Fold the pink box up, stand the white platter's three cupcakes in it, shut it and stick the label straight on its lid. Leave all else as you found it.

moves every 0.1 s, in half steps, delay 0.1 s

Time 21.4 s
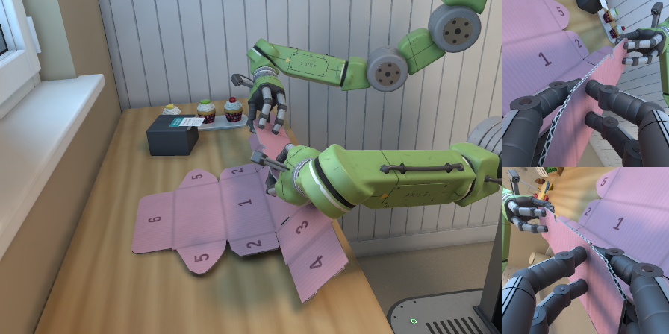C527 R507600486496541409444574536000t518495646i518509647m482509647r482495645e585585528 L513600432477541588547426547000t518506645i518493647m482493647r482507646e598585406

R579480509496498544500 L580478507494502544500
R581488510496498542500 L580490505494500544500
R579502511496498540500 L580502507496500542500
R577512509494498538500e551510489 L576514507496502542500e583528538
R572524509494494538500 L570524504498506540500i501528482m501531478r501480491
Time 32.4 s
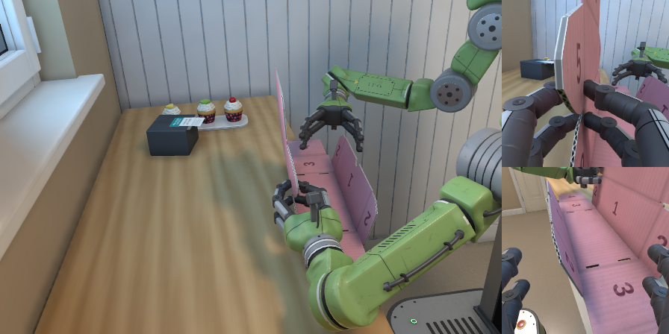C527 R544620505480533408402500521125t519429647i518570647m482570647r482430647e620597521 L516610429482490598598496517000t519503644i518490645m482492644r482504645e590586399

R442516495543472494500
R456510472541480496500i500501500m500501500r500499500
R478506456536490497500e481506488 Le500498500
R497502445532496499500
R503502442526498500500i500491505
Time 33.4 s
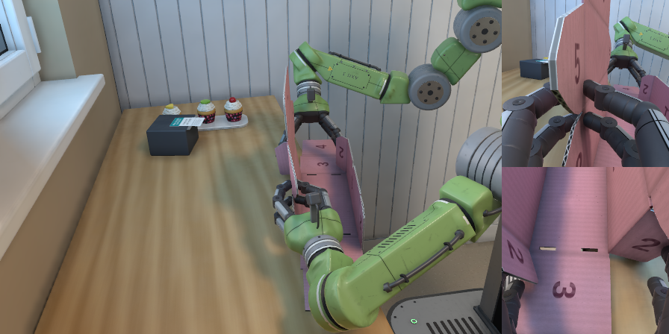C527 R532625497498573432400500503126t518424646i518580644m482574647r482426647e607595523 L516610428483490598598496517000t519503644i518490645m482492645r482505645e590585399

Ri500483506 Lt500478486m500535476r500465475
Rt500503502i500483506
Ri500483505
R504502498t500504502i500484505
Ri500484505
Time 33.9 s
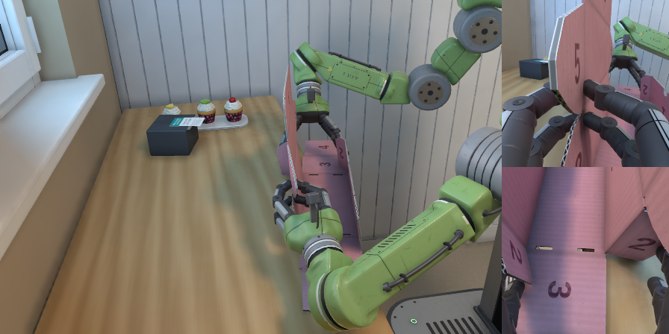C527 R532625497498573432400500503126t518424646i518575646m482574647r482426647e607596523 L516610429483490598598496517000t519503644i518490645m482491645r482505645e590585399

hold
hold
Rt500501500i500499500
Rt500498499i500503499m500503499r500497499
Rt500490494i500511494m500512494r500488494
Rt500484490i500520488m500522487r500478487
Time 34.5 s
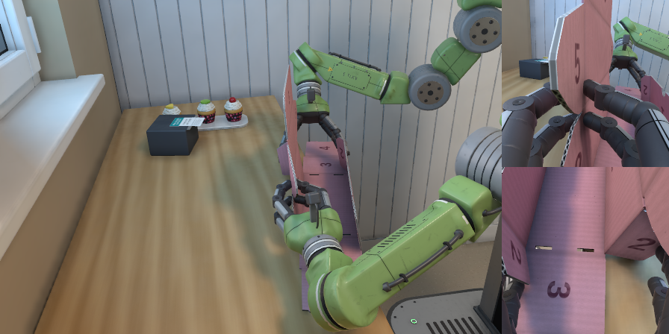C527 R532625497498573432400500503126t518423645i518577645m482575646r482425646e607596523 L516610429483490598599496517000t519503644i518490645m482491645r482505645e590585399

Rt500480485i500520488m500524484r500476484
Rt500485488i500518487m500519486r500481486
Rt500489490
Rt500495495i500507494
hold
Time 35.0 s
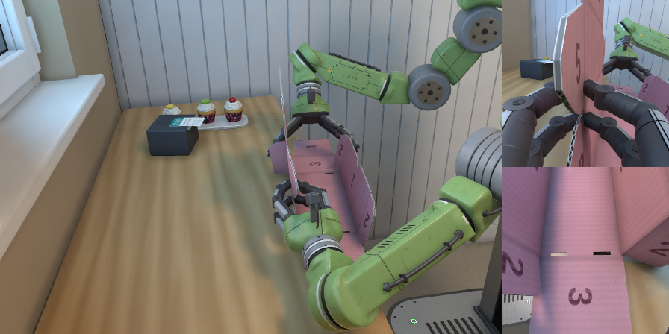C527 R533625496498573432400500503126t518400628i518601630m482601629r482399629e607596523 L516610429482490598598496517000t519503644i518490645m482492645r482505645e590585399

Ri500501499
hold
R502500502
R501500512
R498500522
R492502521
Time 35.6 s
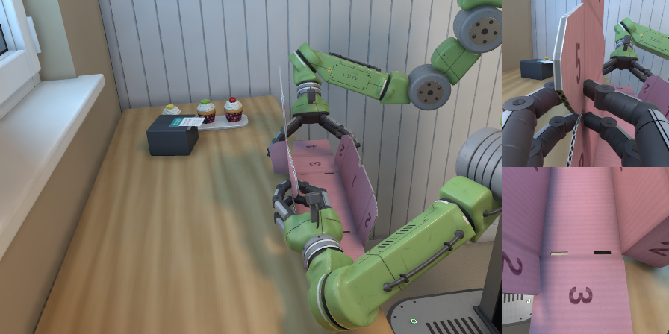C527 R533625497498573432400500503126t518399627i518602629m482602629r482398629e607595523 L516610429482490598598496517000t519503644i518490645m482492645r482505645e590585399

R489504515 Lt499479487m500535475r500465474
R493504509
hold
hold
hold
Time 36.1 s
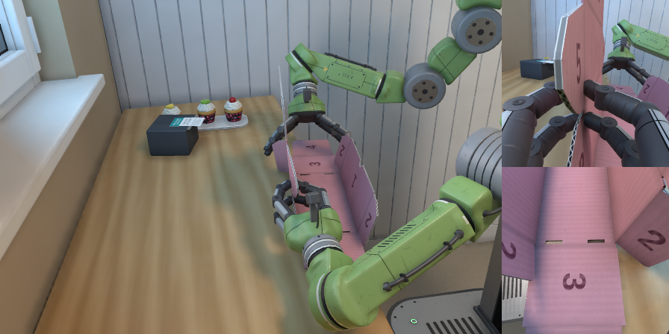C527 R531626501498573432400500503126t518399627i518602629m482602629r482398629e605595524 L516610429482490598598496517000t518503645i518490645m482492645r482505645e590585399

hold
Ri500494506
Ri500488509
Ri500485511
Ri500484510
Ri500484509
Ri500483509
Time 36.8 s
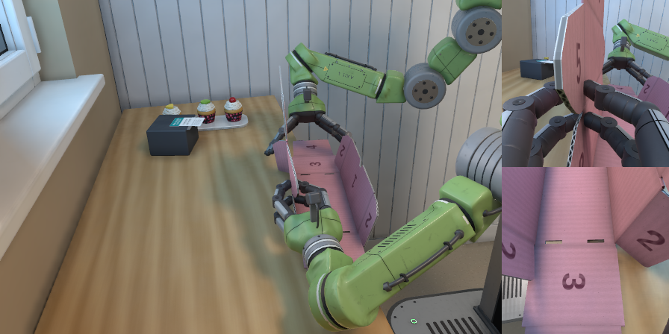C527 R531626501498573432400500503126t518399627i518591637m482602629r482398629e605595524 L516610429482490598598496517000t518503645i518490645m482492645r482505645e590585399

Ri500483508
R502500498i500483507
Ri500483507
Ri500483506
Ri500483505 L502502500500500502500
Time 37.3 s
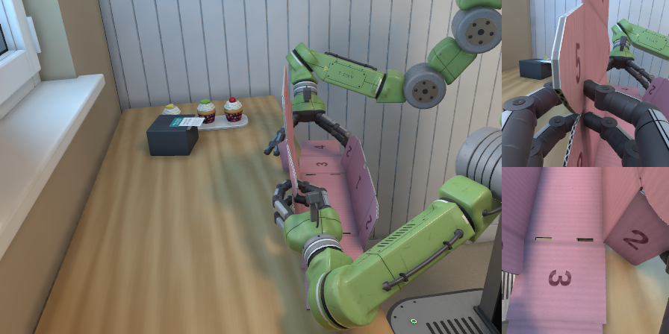C527 R531626501498573432400500503126t518398627i518578645m482602629r482398629e605595524 L516610429483490598598496517000t518503645i518490645m482492645r482505645e590585399

Ri500487504
Rt501501501
Ri500492502
hold
R502500500i501493501
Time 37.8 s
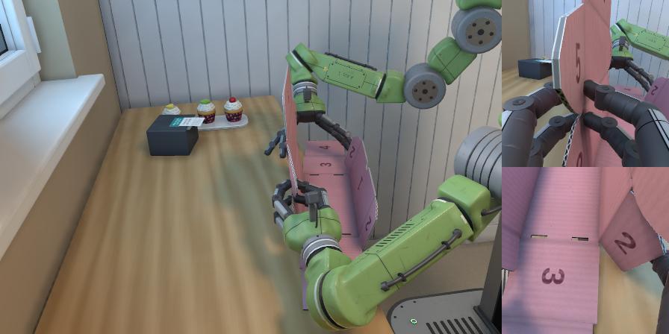C527 R531626501498573432400500503126t519398627i518565649m482602629r482398629e605595524 L516610429484491598599496516000t518503645i518490645m482492645r482505645e589585399

R502504500501500506500i501493501
R502506502503500510500i501492502
R504506502503500512500i502494502
R504506500501502510500
R505504494501506506500m500501500r500499500
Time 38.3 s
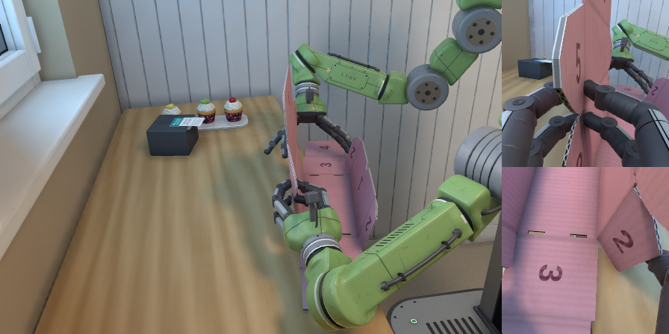C527 R531627502494574432400494503126t519399627i518559650m482602629r482398629e607596524 L516610429484491598599496516000t518503645i518490645m482492645r482505645e589585399

R503500492500510504500m500501500r500499500
R503500490500512502500m500499501r500501501
R503500490500514500500
R503498488500514500500m500499500r500501500
R503498488500514500500
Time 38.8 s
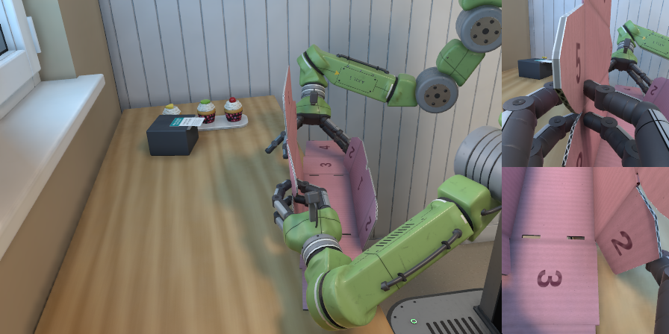C527 R531627500486573433401492511126t519399627i518557651m482602630r482399630e613598522 L516610429484491598599496516000t518503645i518490645m482492645r482505645e589585399

R503500488500514500500
R503498492502514500500i500499500 Lt500479487m500536473r500465475
R504500496500514500500i500499500
R502498500500510500500
hold
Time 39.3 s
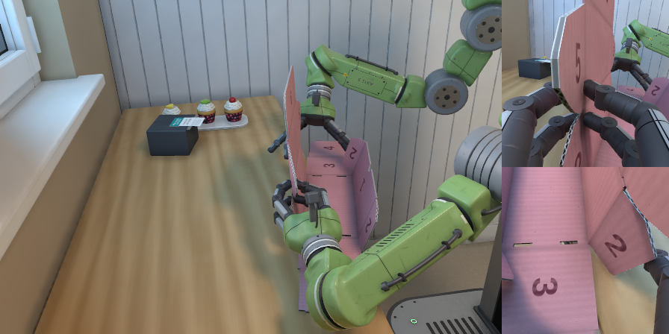C527 R531627499479573435403492522126t519398627i518556651m482601629r482399629e618598521 L516610429484491598599496516000t519503645i518490645m482491645r482505645e589585399

hold
Rt500503504i500505497m500497504
Ri500496499m500490508
Ri500495500m500485511
Rt500508507i500491500m500484511
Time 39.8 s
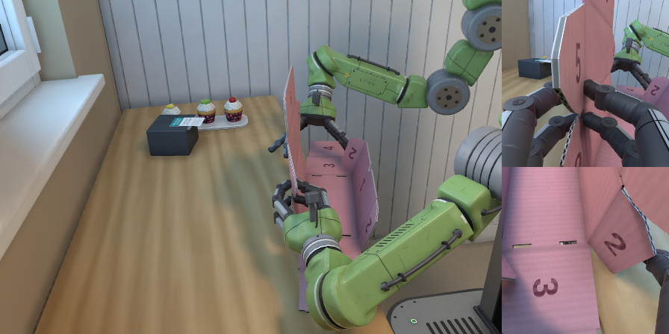C527 R531627499478573436403492524126t519399629i518557649m482600632r482399629e618598521 L516610429484491598599496516000t519503645i518490645m482491645r482505645e589585399

Rt500520514i500492499m500484509
R502500500t500524516i500494499m500485508
Rt499525515i500493499
Rt500526513i500491499
Rt500526510i500490499
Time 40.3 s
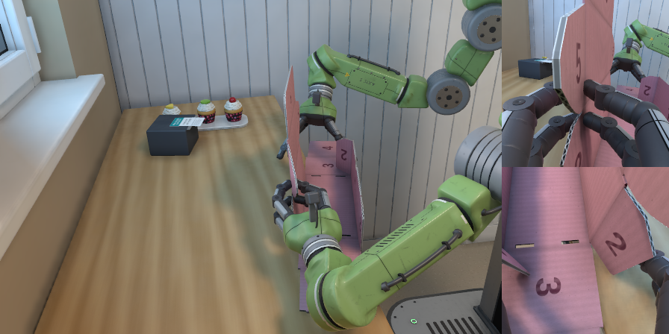C527 R532627499478573436403492524110t518420644i518546649m482576646r482399629e618598521 L516610429484491598599496516000t519503645i518490645m482491645r482505645e589585399

Rt501519507i500489498
Rt501512505i500489499
Rt501509503i500491498
hold
hold
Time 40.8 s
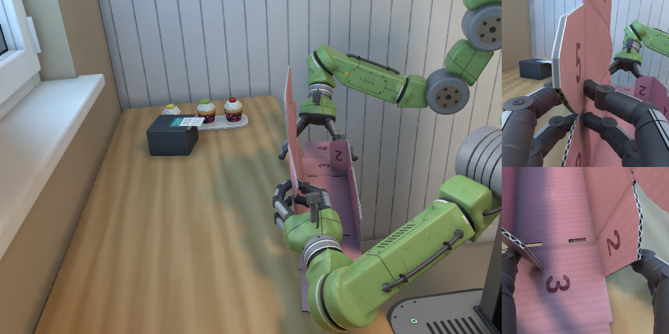C527 R532627499479573435403493523090t518428649i518534647m482574647r482399629e617598521 L516610428483490598599496516000t519503645i518490645m482491645r482505645e589584398

hold
hold
hold
Ri500491501
Ri500493502
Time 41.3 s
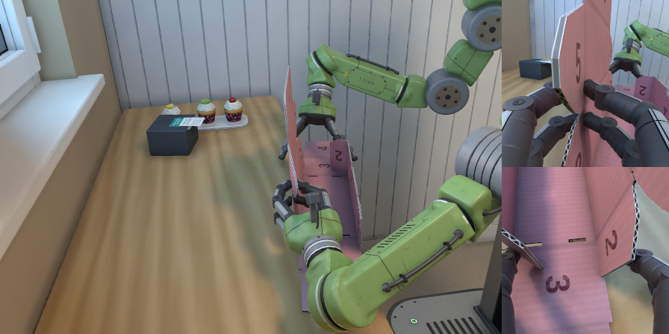C527 R532627499479573435403493523088t518428649i518532646m482574647r482399629e617598521 L516610428483490598599496516000t519503645i518490645m482491645r482505645e589585398

hold
Ri500498501
hold
hold
Rt501509503 Lm500537472r500466476
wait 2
Rt499500500i500517501
hold
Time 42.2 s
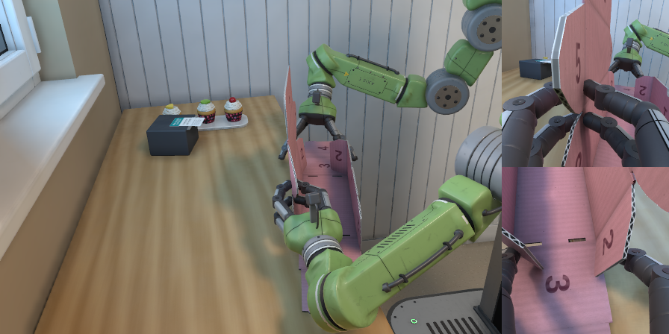C527 R532627499479573435403493523085t519428649i518529648m482574647r482399629e618598521 L516610428483490598599496516000t519503645i518490645m482492645r482505645e589585398

Ri500518500
Rt501502501i500515500
Ri500510500
hold
Ri500505501
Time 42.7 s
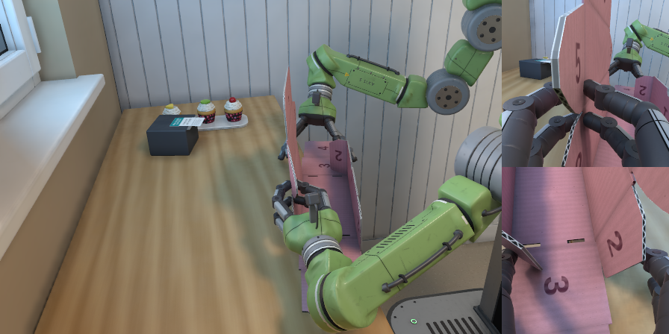C527 R532627499479573436403492523111t518426648i518553650m482574647r482399629e618598521 L516610428483490598599496516000t519503645i518490645m482492645r482505645e589585398

Ri500505501
Ri500505500
Ri500506500
Ri500507499
hold
R500500498i500506499
R503498492498494496500i500505499
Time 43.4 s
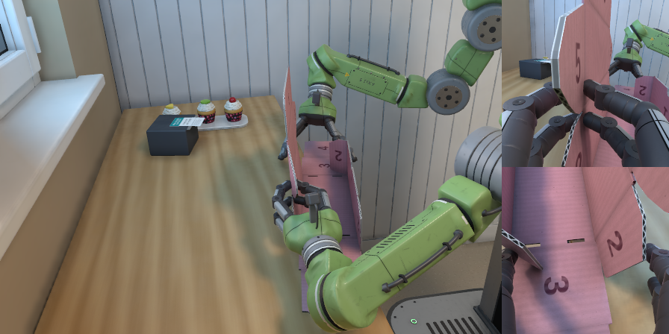C527 R532627499478573436403492523122t518426648i518564650m482574647r482399629e618598521 L516610428483490598599496516000t519503645i518490645m482492645r482505645e589585399

R505494486497484490500i500505499
R509490485497482488500i500505499
R516490483497486490500
R522490484
R525492486i500501500
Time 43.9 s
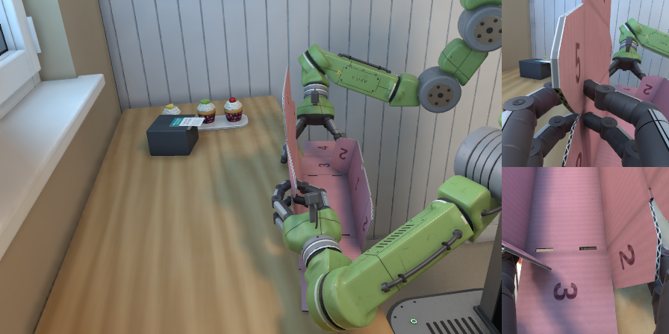C527 R534626496491574433401499512126t517427648i518571648m482574647r482399629e613597522 L515610428483490598599496516000t519503645i518490645m482492645r482505645e589585399

hold
R506498497 L504504504t500480488m500537471
hold
Ri500499500
R500498500i500498501
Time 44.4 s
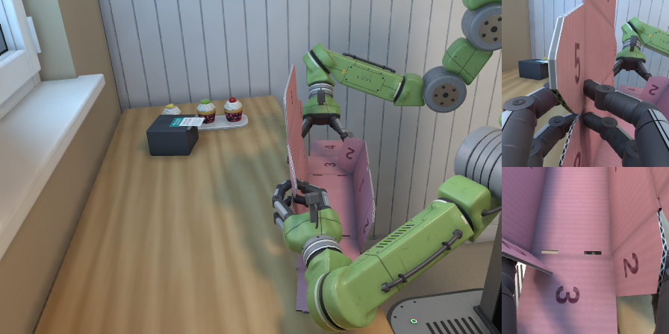C527 R537625494492573432401500511126t517427648i518573648m482574647r482399629e616597521 L516610429484490598599496516000t519503645i518490645m482491645r482505645e589584399

R494498501500500500500
R486498503500498500500
R473498506498496498500
R465498507498494498500
R465498507500492500500i500501499
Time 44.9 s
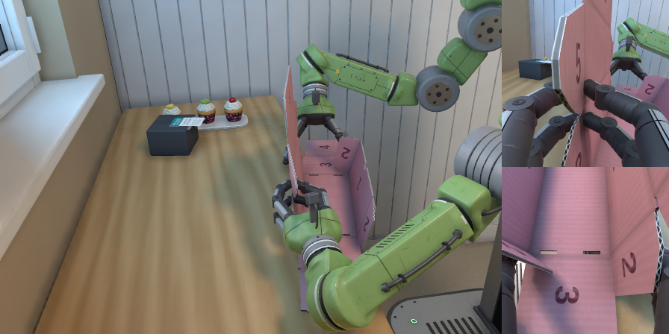C527 R534626495495573432400500508126t517426648i518571649m482574647r482399629e612596522 L516610428483490598599496516000t519503645i518490645m482492645r482505645e589585399

R471498505500492500500
R477498506500492500500
R480498504500494500500
R482498502500496500500
R486498503500496500500
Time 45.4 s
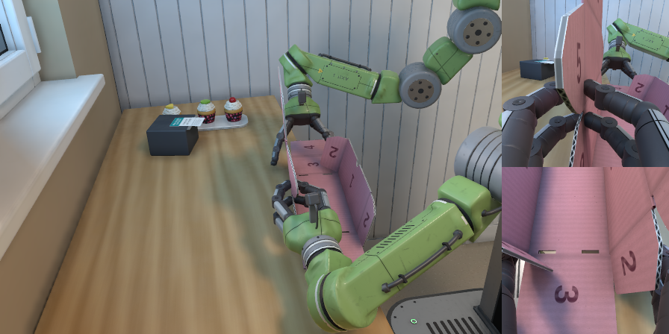C527 R527626497500573432400500500126t517426648i518572648m482574647r482399629e602594524 L515610428483490598598496517000t519503645i518491645m482492644r482505645e589585399

R492498501
hold
hold
Rt500495497
Rt500489494
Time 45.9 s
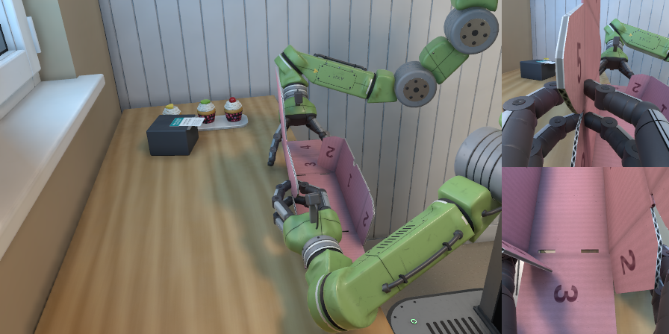C527 R526626497502573432400500498126t517426648i518572648m482574647r482399629e599594525 L515610428483490598598496517000t519503645i518491645m482492644r482505645e589585399

Rt500483489
Rt501484488
Rt501485487
Rt501489490
Rt500501501
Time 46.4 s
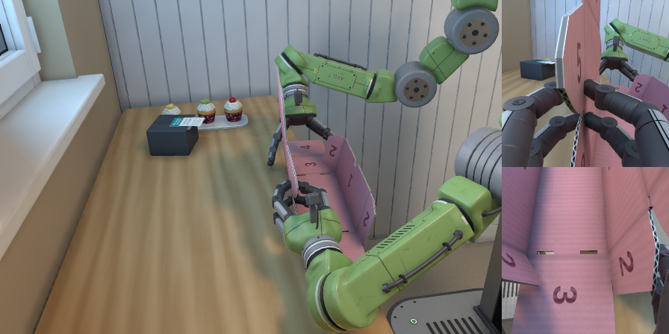C527 R525626497501573432400500498126t518404632i518572648m482574647r482399629e599594524 L515610429483490598598496517000t519503645i518491645m482492644r482505645e589585399

Rt500507507
Rt499510509
Rt499514510
Rt499516510
Rt499516509
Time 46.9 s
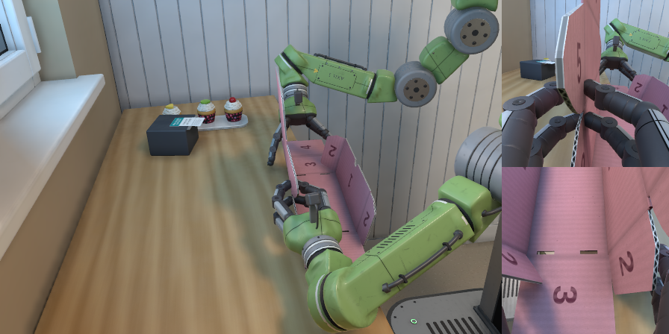C527 R525626497501573432400500498126t517414641i518572648m482574647r482399629e599594525 L515610429483490598598496517000t519503645i518491645m482492644r482505645e589585399

Rt499509505
Rt500498499
Rt501488493
Rt502483488
Rt503485488
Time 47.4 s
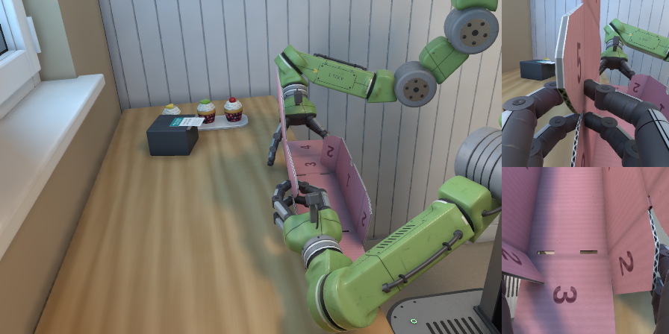C527 R525626497501573432400500498126t517415642i518572648m482574647r482399629e599593525 L515610429483490598598496517000t519503645i518491645m482492644r482505645e589585399

Rt502488489
Rt501500500
Rt499506505
Rt498508508
R510498499500504500500t497514510
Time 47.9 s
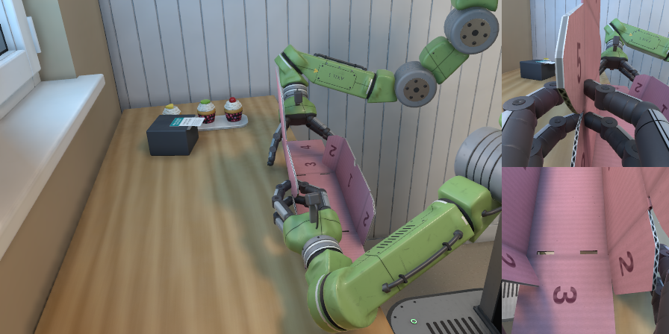C527 R525626497501573432400500498126t519407635i518572648m482574647r482399629e599594524 L515610429483490598598496517000t519503645i518491645m482492644r482505645e589585399

R520498496500506500500t497514510
R529498493500508500500t497517509
R529496493500510500500t499510505
R529496493500510500500t501498498i500499501
R527496492500508500500t504484490i500497502
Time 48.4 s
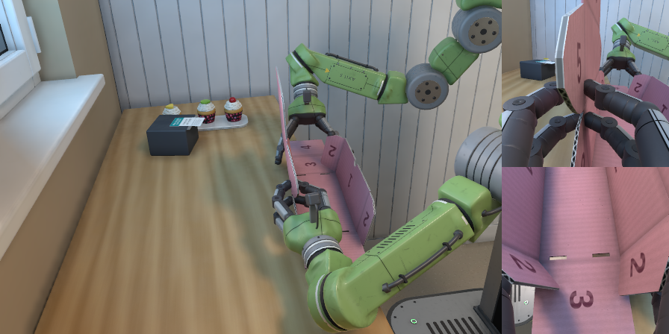C527 R531625496497573432400500505126t515425647i518573648m482574647r482399629e606595523 L516610429483490598598496517000t519503645i518491645m482492644r482505645e589585399

R518498496t506482488i500496503
R508500499500502500500t503486490i500495503
Rt500497498i500496502
Rt498502502i500502499
Rt498504504i500507497
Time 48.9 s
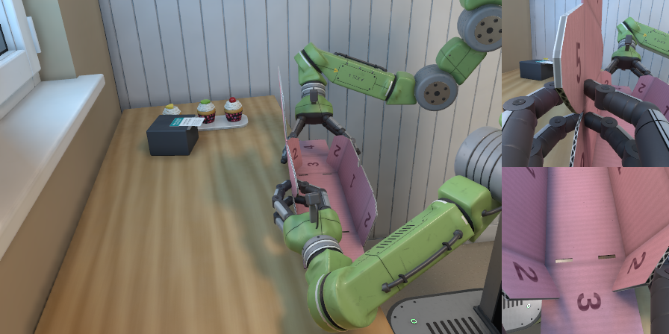C527 R533625495494573432400500508126t519407636i518570650m482574647r482399629e611596522 L516610429483490598599496517000t519503645i518491645m482492644r482505645e589585399

Ri500507497
Ri500507496
R502500500t499503502i500506496
Rt499504502i500506496
Rt499505502i500504497
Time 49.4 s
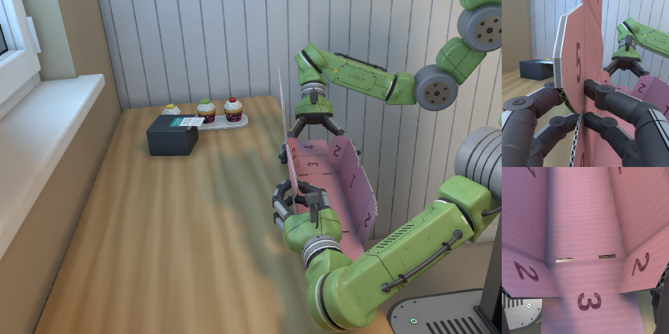C527 R534625495494573432400500508126t517412640i518580644m482574647r482399629e611596522 L516610429483490598599496517000t519503645i518491645m482492644r482505645e589585399

R502500500t500503500i500496501
Ri500487505
Rt501499499i500484507
Rt502502503i500499501m500500499r500509508
Rt501510506i500507497m500489503r500513509 Lt499479487i501536476m501536472r501466476
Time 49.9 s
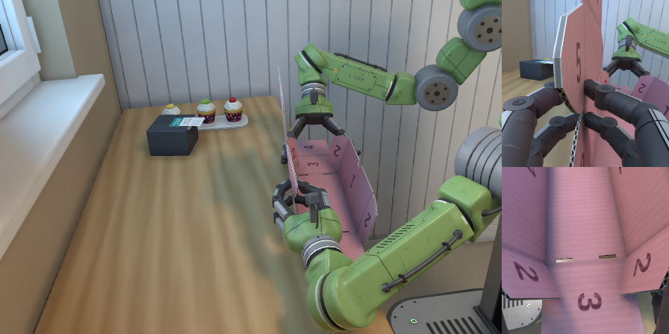C527 R534625495494573432400500508126t517415640i518571648m482574647r482399629e611596522 L516610429483490598599496517000t519503645i518491645m482492644r482505645e589585399

Rt501513507i500507496m500482505r500516510
Rt501514507i500500499m500482505r500516510
Rt501511504i500495501m500482503r500517508
Ri500492503m500484502r500517508
Ri500491504m500486501r500517507
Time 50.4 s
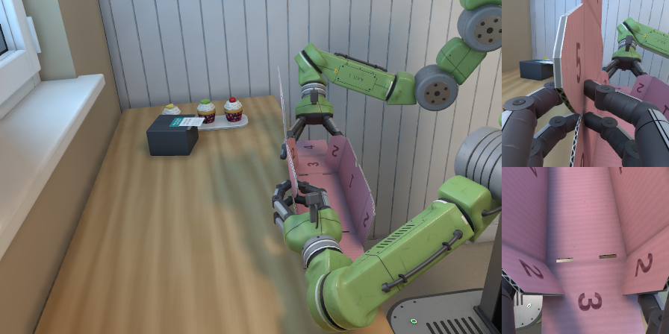C527 R534625495495573432400500508126t519430649i518574646m482554652r482422644e611596522 L516610429483490598599496517000t519503645i518491645m482492644r482505645e589585399

Ri500498501m500482501r500518505
Rt500502501i500502499m500482500r500518504
Ri500505499m500482500r500518504
Ri500504499m500484499r500518502
Rm500489499r500516501
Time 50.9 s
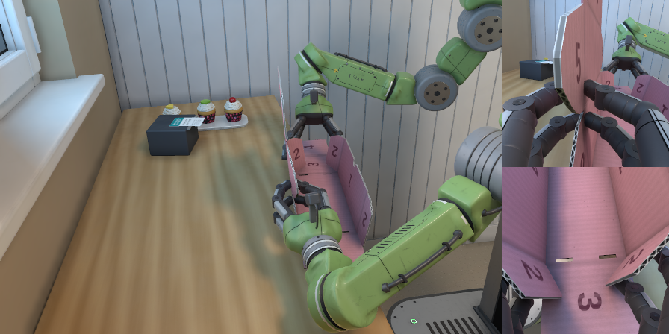C527 R534625495494573432400500508125t519431649i518573647m482536653r482447651e611596522 L516610429483490598599496517000t519503645i518491645m482492644r482505645e589585399

hold
hold
hold
hold
hold
hold
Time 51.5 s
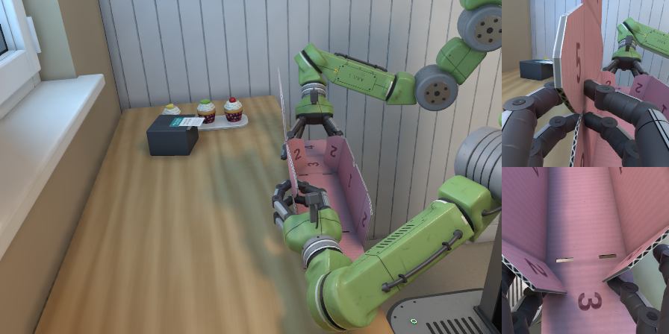C527 R534625495495573432400500508126t519432649i518574647m482531652r482457652e611596522 L516610429483490598599496517000t519503645i518491645m482492644r482505645e589585399

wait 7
Rm500506498r500506499
Rm500507498r500509499
Rm500506498r500508499
Rm500500498r500503499
Rr500499500
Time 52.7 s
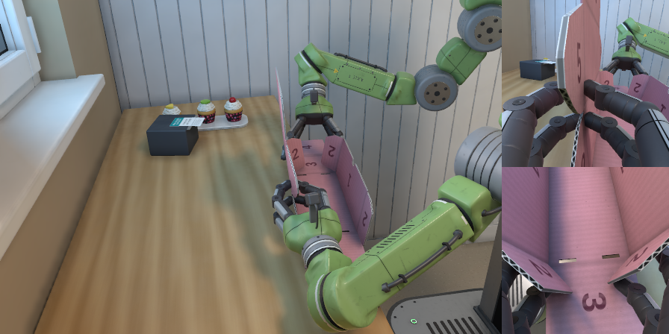C527 R534625495495573432400500508125t519433649i518574647m482538650r482463651e611596522 L515610429483490598598496517000t519503645i518491645m482492644r482505645e589585399

Rm500498498
Rm499501499r499499500
hold
hold
hold
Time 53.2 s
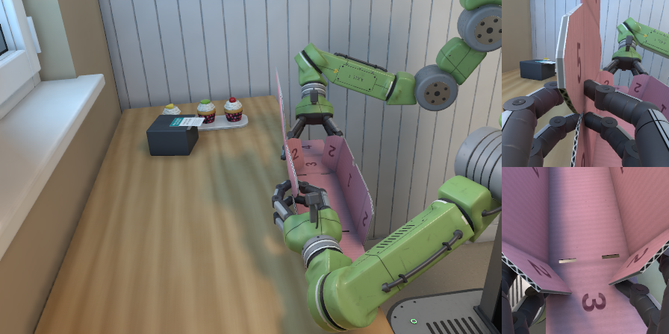C527 R534625495494573432400500508125t519433649i518574647m482539649r482461651e611596522 L515610429483490598598496517000t519503645i518491645m482492644r482505645e589585399

hold
Rm500485498r500509498
Rm500483498r500510498
hold
Rm501494499r501505500
Rm502502500r502501500
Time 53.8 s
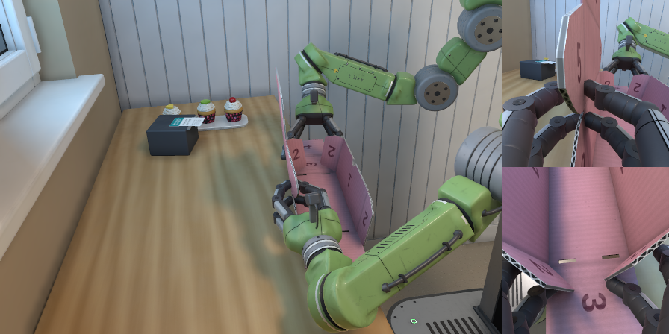C527 R534625495494573432400500508125t519433649i518574647m482527647r482466649e611596522 L516610429483490598598496517000t519503645i518491645m482492644r482505645e589585399

Rm503505501r503499500
Rm503506501r503498500
hold
hold
hold
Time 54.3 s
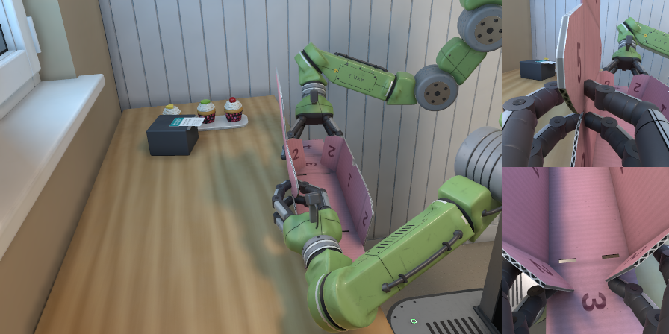C527 R534625495494573432400500508125t519433649i518574647m482532648r482465649e611596522 L516610429483490598598496517000t519503645i518491645m482492644r482505645e589585399

hold
R499504492496496500500
R497510486494492499500
R498510482490492501500
R500506480486494501500
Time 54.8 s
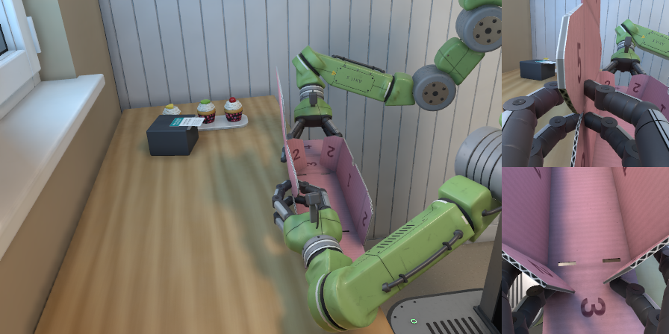C527 R533626493497572430400500505125t519433649i518574647m482534648r482464649e610596522 L516610429483490598598496517000t518503645i518491645m482492644r482505645e589585399

R500504476480498500500
R500502474476500502500i500499500
R500500474472500501500r500502500
R500500474470502501500m500502500
R498500474472502501500
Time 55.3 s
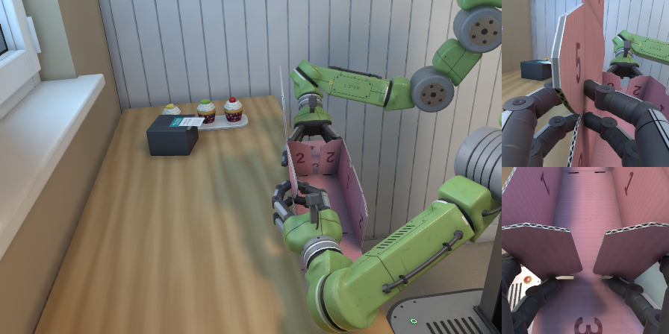C527 R533627488499557418400501502126t519432649i518574647m482532648r482463649e609597523 L515610428483490598598497517000t519503645i518491645m482492644r482504644e589585398

R498500474478502502500m500505501r500500501
R500502482492502499500m499503501r500497501
R501506488506502499500 L505504509
R503508492514500497500 L505500509
R503512494516500497500 L505496509
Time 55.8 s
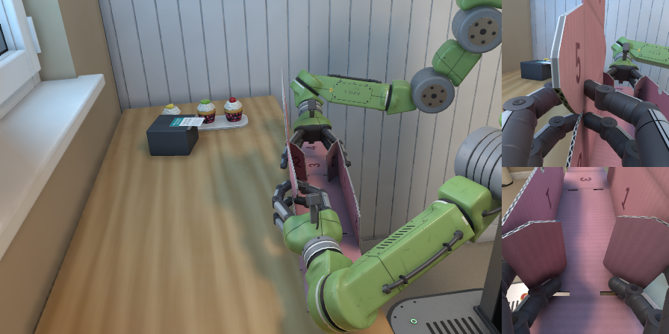C527 R533627485498551414400501503126t519432649i518575646m482532648r482466649e609597523 L516610428483490598599497517000t518503645i518491645m482492644r482504644e589585398

hold
Ri500497502 L501498508
Ri500496503 Lr500467478
Ri500495504
Ri500492504 Lt500485491i500523487m500524485r500478487
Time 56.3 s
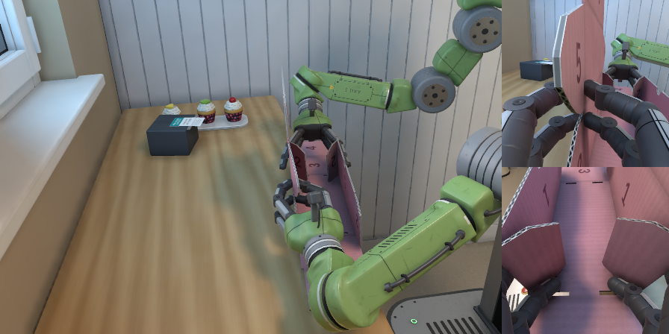C527 R533627484498554416400501503126t519431649i518577646m482531648r482465650e609597522 L516609428483490598599497517000t518503645i518491645m482492644r482504644e590585399

Ri500489504 Lt500494497i500510496m500511495r500490496
Lt500501500i500500501m500500501r500500501
Lt500501500i500499500m500499500r500501500
Lt500502500i500499500r500502500
Lt500503500i500499499m500499499r500502499
